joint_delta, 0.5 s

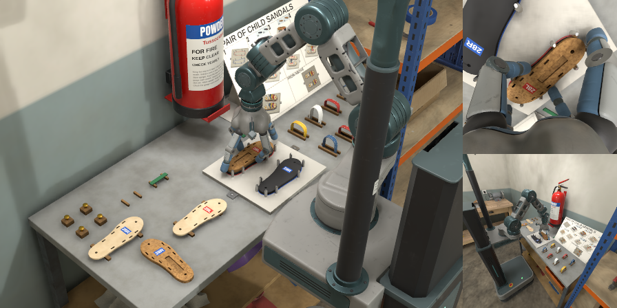R joints 78 -82 34 113 0 33 8, 459 -132 39, 1 0 -100, 100 -5 1, 51, tips 0 -34 157, 102 0 153, 0 36 157, -102 0 153. Torso joints 592. Base. Camera -504 1022 1263, 52 -58 -63, -74 -67 0

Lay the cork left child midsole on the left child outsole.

R500499499501500499500515t500492500i513500492m500508500r487500492 B500500500
